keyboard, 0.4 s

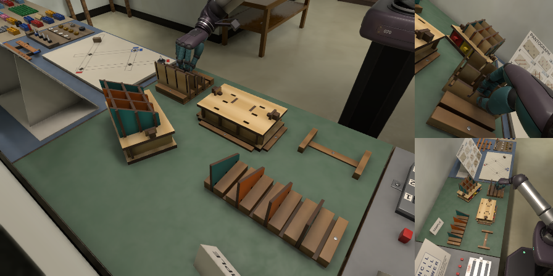R -75 440 789, -24 93 -29, -59 -37 -71, 2, tips 15 39 125, 24 56 126, 6 56 125, -9 41 61, -21 40 55. Base. Camera 1277, -2 69 72, 100 2 0

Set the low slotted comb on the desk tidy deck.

> r5 w1 x2 ring 0 0 -2 little -1 1 -2
